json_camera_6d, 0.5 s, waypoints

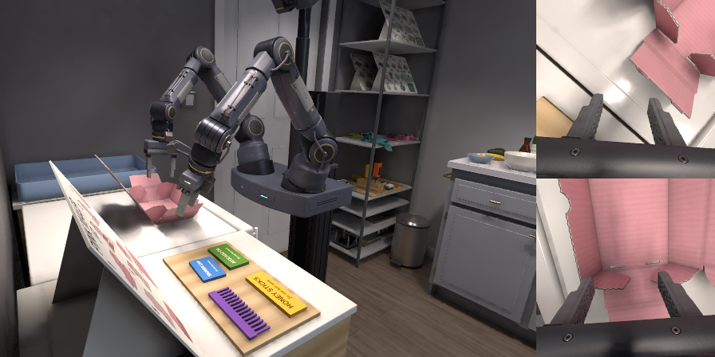R -390 -16 1167, -10 98 17, -80 2 -60, 71. L -223 76 878, -40 81 43, 26 -35 90, 50. Base. Camera 1271, 5 -96 -27
{"right": {"position": [-0.390, -0.016, 1.167], "rotation": [0.595, 0.197, -0.779, -0.797, 0.025, -0.603], "gripper": 0.071}, "left": {"position": [-0.223, 0.076, 0.878], "rotation": [-0.878, -0.473, 0.070, 0.260, -0.349, 0.900], "gripper": 0.050}, "base": [0.000, 0.000, 0.000]}

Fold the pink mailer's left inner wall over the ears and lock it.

{"right": {"position": [-0.430, 0.013, 1.178], "rotation": [0.599, 0.176, -0.781, -0.800, 0.091, -0.593], "gripper": 0.071}, "left": {"position": [-0.224, 0.076, 0.878], "rotation": [-0.878, -0.474, 0.068, 0.258, -0.349, 0.901], "gripper": 0.050}, "base": [0.000, 0.000, -0.001]}
